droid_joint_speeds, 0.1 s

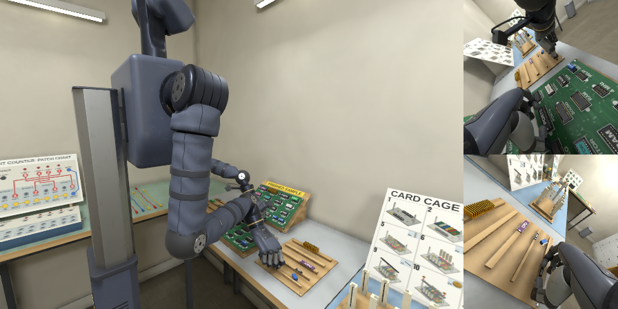R joints -13 3 -20 101 -37 -101 108, 321 -228 5, 0 0 -100, 0 -100 0, 11, tips 17 28 107, 18 64 108, 6 44 74, -10 40 66, -21 39 60. L joints 42 19 -79 74 76 -44 -48, 445 -25 24, 0 0 -100, 0 100 0, 21, tips 16 -22 106, 17 -72 106, 6 -44 72, -10 -40 63, -21 -39 58. Torso joints 861. Base. Camera -169 -650 506, 60 78 -18, 79 -61 0

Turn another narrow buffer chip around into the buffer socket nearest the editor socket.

[0.00, 0.00, 0.00, 0.01, 0.00, -0.01, -0.01, 0.91, 0.000, 0.011, -0.005, 0.000, 0.000, 0.000, 0.006, -0.002, -0.021, 0.000, 0.000, -0.010, 0.004, 0.000, -0.015, -0.02, -0.01, 0.00, -0.04, 0.02, 0.01, -0.05, 0.81, 0.000, 0.000, 0.000, -0.001, 0.016, -0.001, 0.000, 0.000, 0.000, 0.000, 0.000, 0.000, 0.000, 0.000, 0.000, 0.000, 0.000, 0.000, 0.00]
